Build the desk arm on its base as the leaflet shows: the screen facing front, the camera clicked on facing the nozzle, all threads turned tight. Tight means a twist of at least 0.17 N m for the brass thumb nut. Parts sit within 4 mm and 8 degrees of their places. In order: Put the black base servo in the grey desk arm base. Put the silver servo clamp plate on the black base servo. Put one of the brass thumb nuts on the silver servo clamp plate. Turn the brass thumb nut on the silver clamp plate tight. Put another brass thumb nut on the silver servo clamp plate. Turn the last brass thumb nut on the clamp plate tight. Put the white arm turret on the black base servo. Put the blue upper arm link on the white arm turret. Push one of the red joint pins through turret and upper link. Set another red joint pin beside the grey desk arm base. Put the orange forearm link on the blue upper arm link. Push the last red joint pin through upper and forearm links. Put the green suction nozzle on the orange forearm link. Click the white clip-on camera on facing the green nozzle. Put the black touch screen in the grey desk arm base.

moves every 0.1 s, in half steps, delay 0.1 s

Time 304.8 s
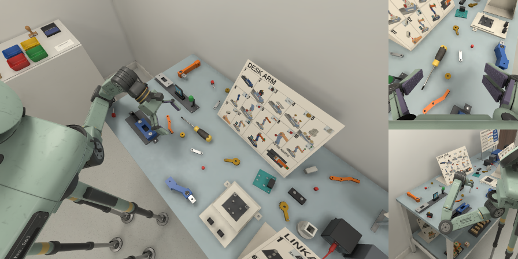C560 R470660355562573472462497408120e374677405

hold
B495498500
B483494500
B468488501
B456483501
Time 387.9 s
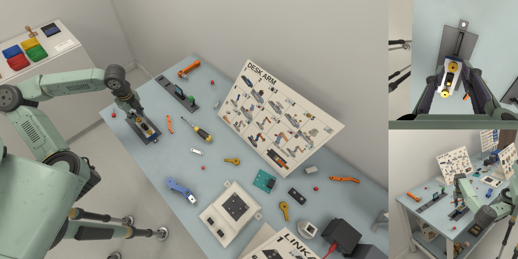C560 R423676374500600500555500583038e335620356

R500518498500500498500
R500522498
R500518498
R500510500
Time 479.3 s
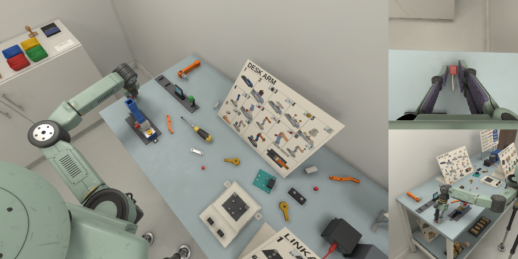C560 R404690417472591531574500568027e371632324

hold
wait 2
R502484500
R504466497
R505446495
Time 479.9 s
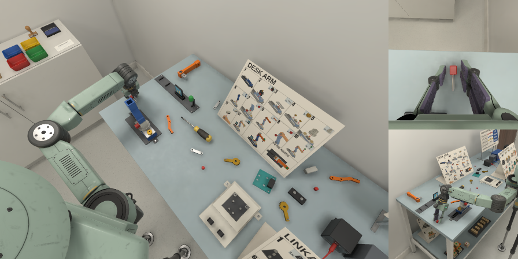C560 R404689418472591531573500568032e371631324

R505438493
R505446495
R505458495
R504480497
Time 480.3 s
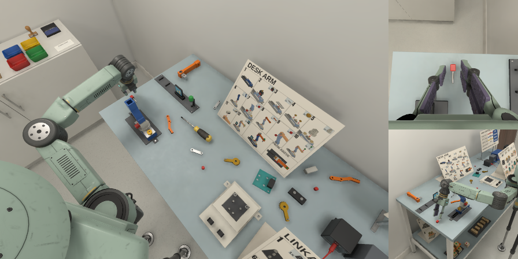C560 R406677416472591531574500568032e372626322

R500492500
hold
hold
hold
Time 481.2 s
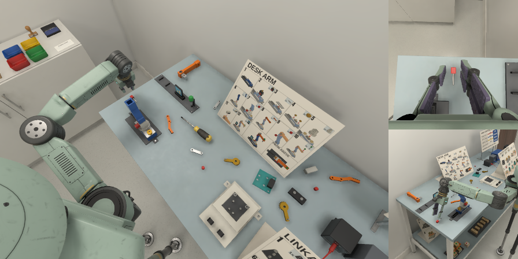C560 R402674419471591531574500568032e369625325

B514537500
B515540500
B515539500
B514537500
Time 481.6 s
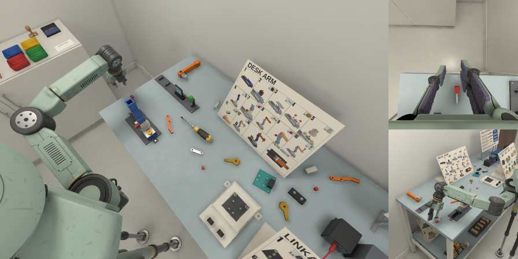C560 R389675428472591531574500568032e356625335

B512532500
B509527500
B506518500
R504498497500500502500 B504510500
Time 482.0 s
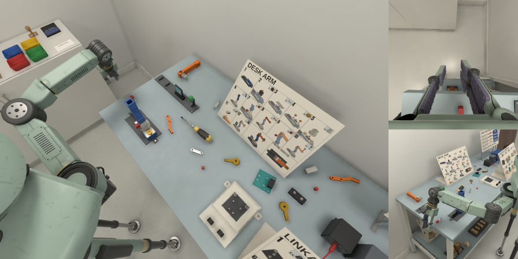C560 R377675437472591531573500568032e345625343

hold
hold
hold
hold
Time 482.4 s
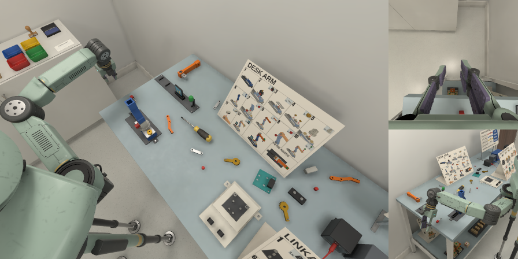C560 R376675439471591531574500568032e343625345

hold
hold
R504500501500502500506
R523498505502510500500
R546498512502520500500
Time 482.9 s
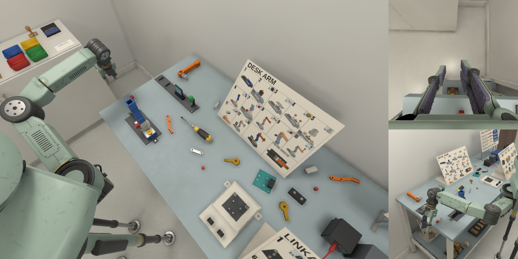C560 R376675439471591531574500568033e343625345

R579496519504534499500
R603496526506546499500
R617494530506554499500
R622494532506556499500
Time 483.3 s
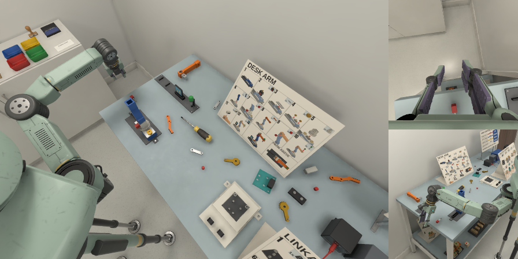C560 R390674442479590539587499550038e346625349

R623494531508556499500
R623494529508556499500
R621492530508554499500
R625492531508556499500
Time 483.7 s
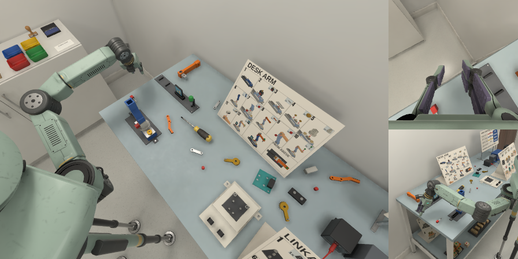C560 R415673449496588548599497513038e354628356

R623494529508556499500
R625494529508556499500
R621494530508554497500
R625492529508556497500
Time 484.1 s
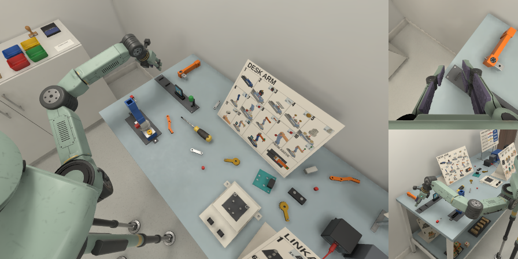C560 R440671455516586549596498474038e365633364

R621494530508556499500
R621498528508556499500
R607516526506548499500
R586536520506538499500
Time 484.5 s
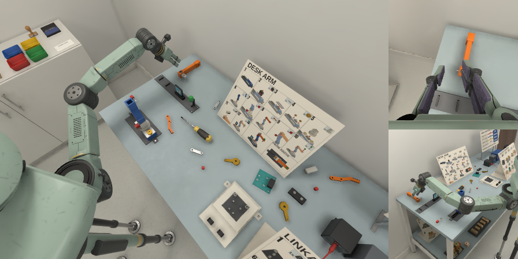C560 R466670461535583543578499438038e383638372

R552548513504524499500
R521546505
R502530502502502498500
R498512500
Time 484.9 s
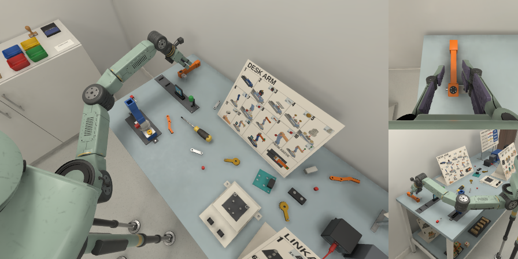C560 R478678464543583537565500424038e393644375

hold
hold
R505516503
R509534507
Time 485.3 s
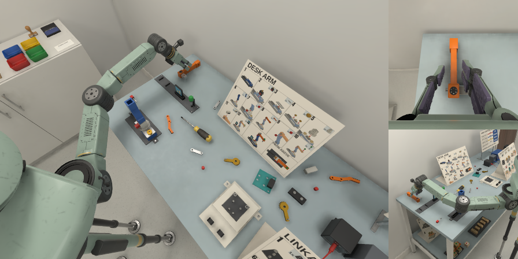C560 R478680464543582537565500424038e392646375

R511546509
R509540509
R505524505
hold
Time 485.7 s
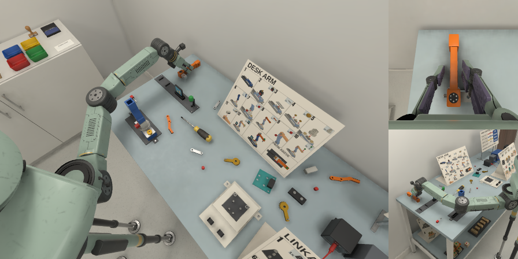C560 R480687466543582537565500424038e394649376

hold
hold
R500500500500500500462
hold
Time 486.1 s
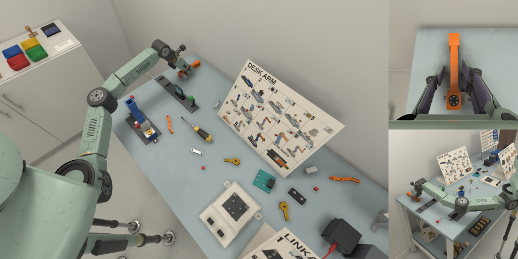C560 R480689466543582538565500424039e394650376

hold
hold
hold
hold
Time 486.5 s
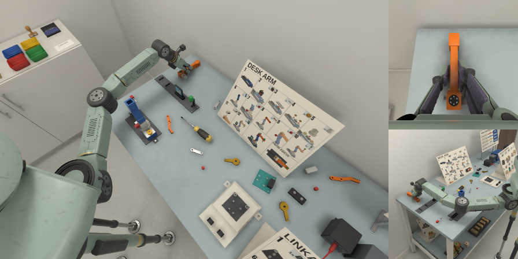C560 R480689466543582538565500424016e394650376

hold
hold
R500496500
R500478498
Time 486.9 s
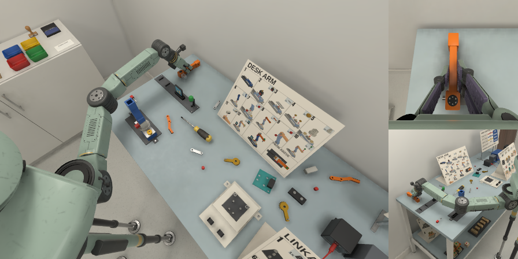C560 R480689466543582538565500424016e394650376

R500452498
R499422494502502500500
R494404485506508499500
R478414455516522496500
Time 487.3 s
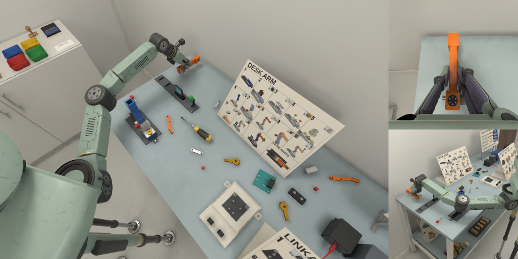C560 R480677465544582538564501424015e395646375

R463430422525536492500
R452444402531546490500
R451450394533552489500
R451452394535552491500e383548456
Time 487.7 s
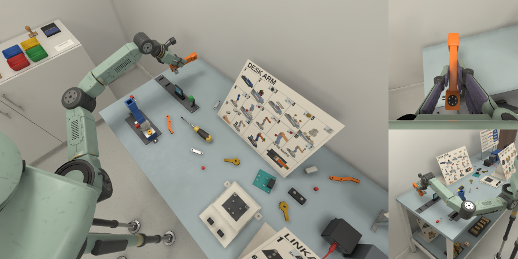C560 R473663449557572540544514411015e374643371

R451454396535548491500
R451452392537546491500
R451450394541546488500
R453452393543544488500
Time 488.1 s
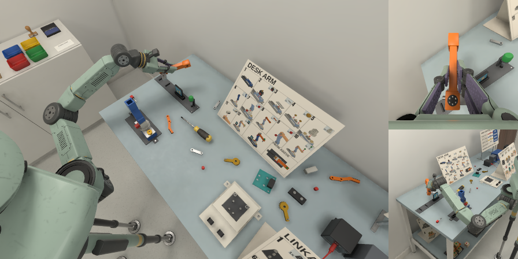C560 R463654428573558536516537408015e352652360

R451452394545540488500
R451452394547538487500
R451450392548536485500
R451452396548534485500
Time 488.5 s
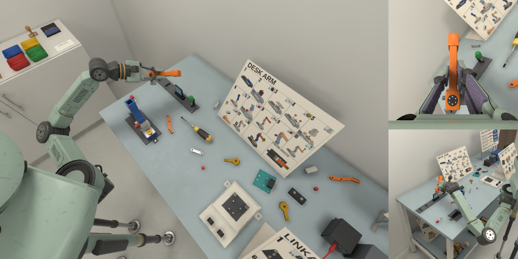C560 R453644406586541530496565424015e338666348

R451452396550532485500
R451452396552528483500
R451450394554524482500
R451452394554522480500
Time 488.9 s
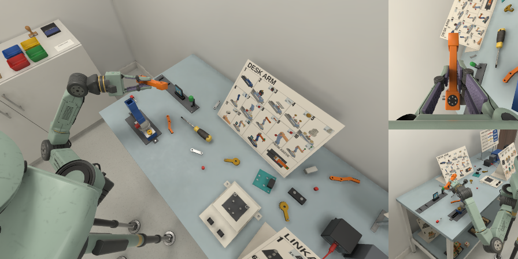C560 R443634384595521524492588453015e333684336

R451454396554522480500
R455466405550520481500
R463482420542518484500
R477510449527512490500
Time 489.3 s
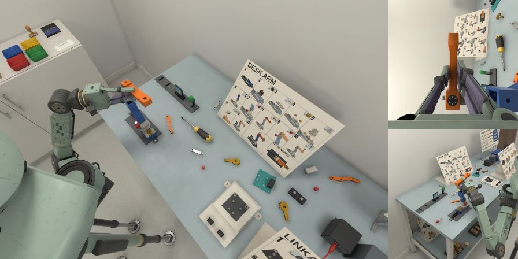C560 R434626364599503516499599489015e335700327

R490528475513506494500
R499524492
hold
hold
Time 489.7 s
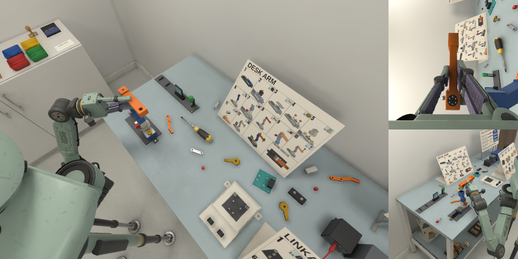C560 R432630359599498512502600498015e341712323

hold
R498502500500502500500
R496506503e503502492
R494508503500502500500
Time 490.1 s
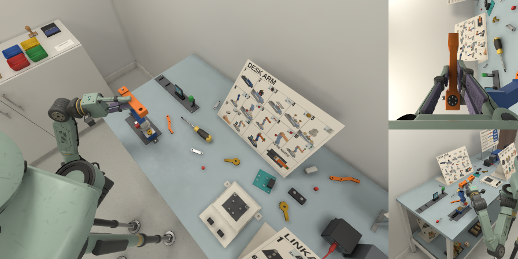C560 R432630358599498511502600498015e341711323

R496510501
R498512500
R500512500
R500510500
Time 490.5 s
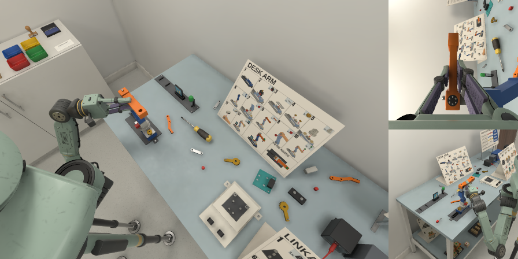C560 R431632359599498510502600498015e342713321

R500512500
R500512500
R502512500
R502510500
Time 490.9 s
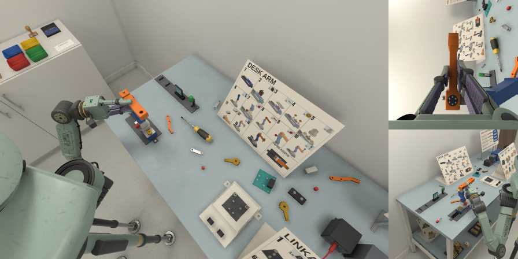C560 R431635359599498510502600498015e344716320

R500510500
R500512500
R500512500
R500512498
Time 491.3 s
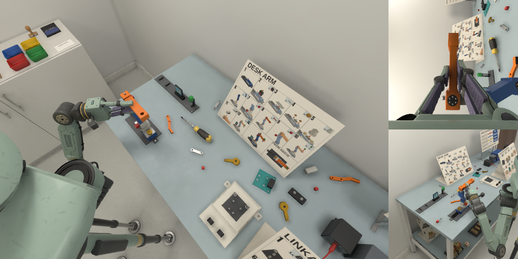C560 R431637359599498510502600498015e345718318

R500510498
R500510500
R500512500
R500512500
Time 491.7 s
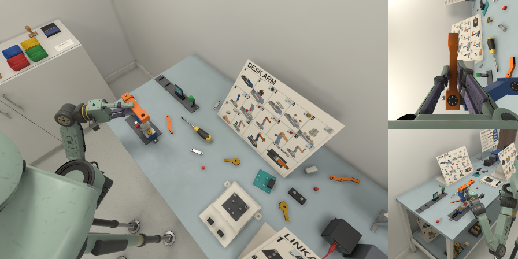C560 R431639359599498510502600498015e347720317

R500512500
R500508500
R500506500
R500500500
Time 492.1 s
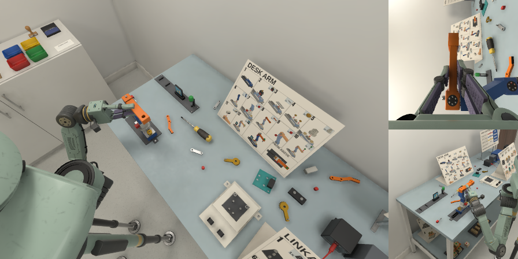C560 R431641358599498510502600499015e349722316

hold
hold
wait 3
R502500500500500500514
hold
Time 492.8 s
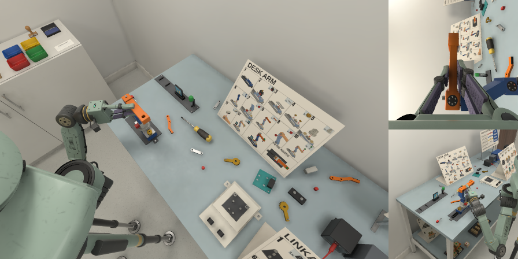C560 R431641358599498510502600498015e348722316

hold
hold
hold
hold
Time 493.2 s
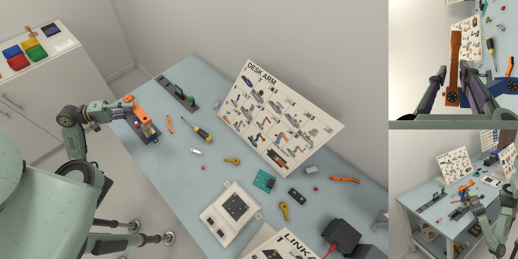C560 R431641358599498510502600498030e349722316

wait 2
R480500499
R455500496
R427502496
R411504500497500505506
